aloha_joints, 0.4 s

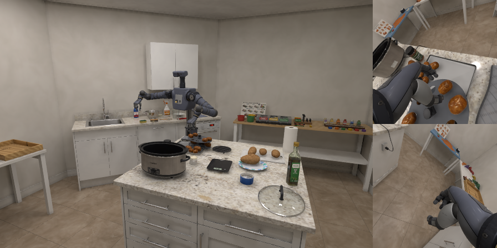R joints 63 69 -54 117 69 -72 30, 520 -291 288, 0 -1 -100, 97 26 0, 22, tips 15 21 124, 15 73 126, 7 43 74, -10 40 66, -21 39 59. L joints -7 59 24 97 74 -80 -19, 435 516 172, -13 -3 -99, -96 26 12, 48, tips 15 -15 124, 24 -78 126, 6 -78 125, -10 -40 65, -22 -39 58. Torso joints 867. Base. Camera 1972 1981 715, -69 -69 -22, -71 71 0
[-0.119, 1.035, 0.419, 1.689, 1.284, -1.399, -0.338, 0.50, 0.015, -0.015, 0.124, 0.024, -0.078, 0.126, 0.006, -0.078, 0.125, -0.010, -0.040, 0.065, -0.022, -0.039, 0.058, 1.108, 1.203, -0.935, 2.037, 1.196, -1.261, 0.521, 0.23, 0.015, 0.021, 0.124, 0.015, 0.073, 0.126, 0.007, 0.043, 0.074, -0.010, 0.040, 0.066, -0.021, 0.039, 0.059, 0.867, 0.000, 0.000, 0.000]

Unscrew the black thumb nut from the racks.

[-0.017, 1.117, 0.410, 1.376, 1.569, -1.543, -1.011, 0.42, 0.015, -0.019, 0.124, 0.024, -0.074, 0.126, 0.006, -0.075, 0.126, -0.010, -0.040, 0.066, -0.021, -0.040, 0.059, 1.108, 1.203, -0.935, 2.036, 1.196, -1.260, 0.520, 0.23, 0.015, 0.021, 0.124, 0.015, 0.073, 0.126, 0.007, 0.043, 0.075, -0.010, 0.040, 0.066, -0.022, 0.039, 0.059, 0.867, 0.000, 0.000, 0.001]
